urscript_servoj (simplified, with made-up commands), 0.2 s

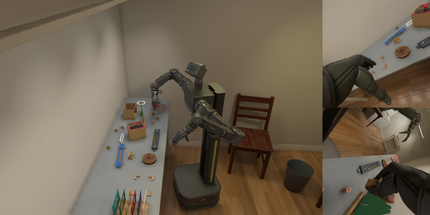R joints 114 84 -118 129 115 -50 -72, 386 -223 1039, 34 6 -94, -17 98 0, 8, tips 13 25 104, 13 54 105, 6 37 56, -8 35 49, -18 34 45. L joints -65 59 94 137 89 -81 17, 302 421 1128, 0 0 -100, -100 0 0, 81, tips 13 10 103, 18 -89 104, 3 -90 105, -11 -90 102, -24 -88 86. Torso joints 765. Base. Camera 626 1552 2079, -15 -85 -50, -98 18 -2
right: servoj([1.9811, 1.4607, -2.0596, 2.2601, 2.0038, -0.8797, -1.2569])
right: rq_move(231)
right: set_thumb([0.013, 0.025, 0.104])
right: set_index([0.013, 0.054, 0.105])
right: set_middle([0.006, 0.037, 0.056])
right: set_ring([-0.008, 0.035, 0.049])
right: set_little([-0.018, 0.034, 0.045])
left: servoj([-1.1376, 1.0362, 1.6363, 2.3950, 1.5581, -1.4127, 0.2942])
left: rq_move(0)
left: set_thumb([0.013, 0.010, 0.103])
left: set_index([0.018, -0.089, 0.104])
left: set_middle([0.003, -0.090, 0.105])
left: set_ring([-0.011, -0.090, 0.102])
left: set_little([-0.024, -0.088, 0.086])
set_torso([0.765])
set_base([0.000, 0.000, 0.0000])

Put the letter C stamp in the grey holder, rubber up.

right: servoj([1.9958, 1.2507, -2.0829, 2.2145, 2.1366, -0.8496, -1.3843])
right: rq_move(255)
right: set_thumb([0.013, 0.030, 0.103])
right: set_index([0.014, 0.049, 0.104])
right: set_middle([0.006, 0.036, 0.056])
right: set_ring([-0.008, 0.035, 0.050])
right: set_little([-0.017, 0.034, 0.045])
left: servoj([-1.1378, 1.0358, 1.6354, 2.3944, 1.5584, -1.4118, 0.2934])
